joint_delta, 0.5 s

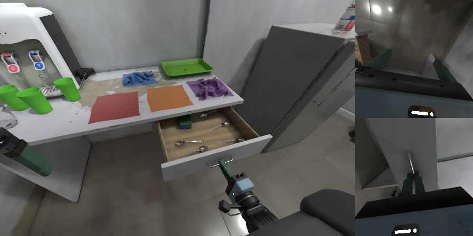R joints -2 1 2 133 4 -10 88, 422 -264 37, 99 0 -11, 11 0 99, 8. L joints 143 56 -81 123 110 -103 70, 421 242 282, 0 0 -100, 0 100 0, 110. Torso joints 238. Base. Head -17 43. Camera 245 -24 514, 70 -21 -68, -29 -96 0

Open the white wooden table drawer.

R471495502509502526499492 L500500500501500500501500 E500500
